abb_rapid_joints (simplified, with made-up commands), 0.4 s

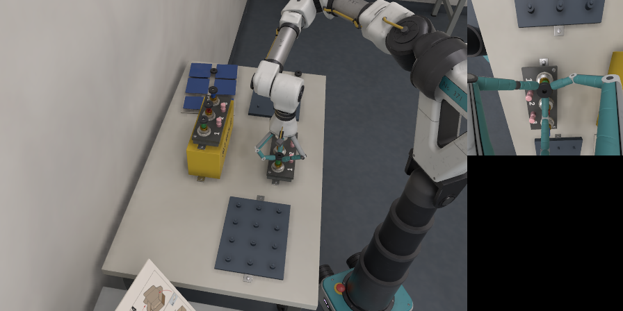R joints 47 85 -73 128 -110 72 -71, 283 -321 58, 0 0 -100, 45 -89 0, 23, tips 0 -19 166, 15 8 167, -16 9 167. Torso joints 479. Base. Camera 743 461 1063, -25 -63 -74, -94 35 2
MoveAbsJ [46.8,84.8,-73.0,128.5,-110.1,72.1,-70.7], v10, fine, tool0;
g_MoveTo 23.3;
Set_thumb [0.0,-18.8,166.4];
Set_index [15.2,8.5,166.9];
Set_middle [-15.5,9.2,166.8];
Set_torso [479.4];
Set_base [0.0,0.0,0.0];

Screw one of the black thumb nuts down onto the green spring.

MoveAbsJ [44.4,84.4,-70.2,128.5,-110.3,72.8,-9.5], v30, fine, tool0;
g_MoveTo 8.7;
Set_thumb [0.0,-10.1,162.5];
Set_index [4.5,3.3,161.0];
Set_middle [-4.5,1.1,160.8];
